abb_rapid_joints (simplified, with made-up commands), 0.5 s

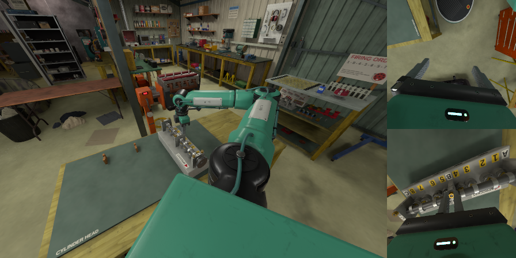R joints 88 100 -93 111 -91 85 144, 390 -593 180, 1 0 -100, -74 67 0, 11. L joints 159 55 -114 110 -43 110 -91, 377 297 575, -1 0 -100, -57 82 0, 110. Torso joints 721. Base. Head -66 38. Camera 89 -79 664, 32 -71 -62, -91 -41 0
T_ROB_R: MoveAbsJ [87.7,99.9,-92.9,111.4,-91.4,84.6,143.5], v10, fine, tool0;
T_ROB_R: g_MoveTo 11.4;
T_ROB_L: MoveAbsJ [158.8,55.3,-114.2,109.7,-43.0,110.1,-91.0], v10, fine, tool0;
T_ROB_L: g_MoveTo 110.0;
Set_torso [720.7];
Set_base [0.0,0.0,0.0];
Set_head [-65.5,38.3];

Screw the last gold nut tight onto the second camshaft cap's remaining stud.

T_ROB_R: MoveAbsJ [87.7,99.8,-93.0,111.2,-91.2,84.7,129.6], v10, fine, tool0;
T_ROB_R: g_MoveTo 22.4;
T_ROB_L: MoveAbsJ [158.7,55.4,-114.2,109.7,-43.0,110.1,-90.9], v10, fine, tool0;
Set_head [-65.4,38.3];
